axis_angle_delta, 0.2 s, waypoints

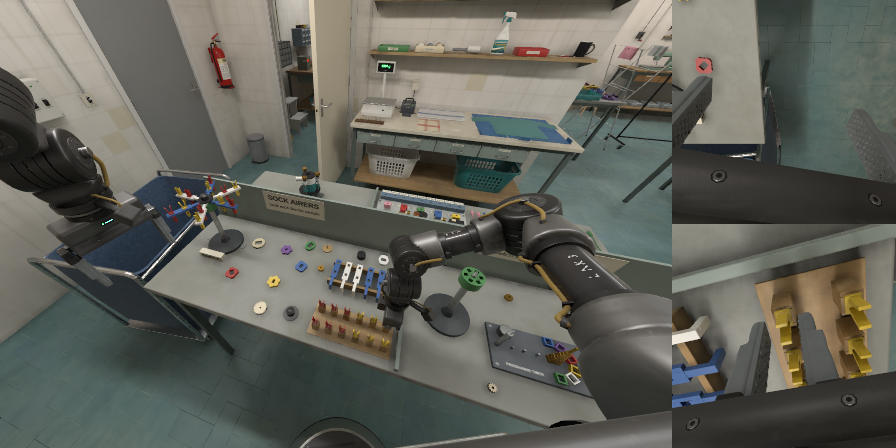R 412 -201 935, 0 0 -100, -92 40 0, 24. L 449 353 1270, 0 0 -100, -81 59 0, 110. Base. Camera 132 -9 1622, 72 -7 -69, -10 -99 0

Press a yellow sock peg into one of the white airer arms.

right position: 0.0 0.0 -1.2; rotation: 0.61 -0.72 -0.33 0.3; gripper: 2.5
left position: 0.0 0.0 0.0; rotation: 0.24 -0.36 -0.90 0.4
base: 0.0 0.0 -0.1
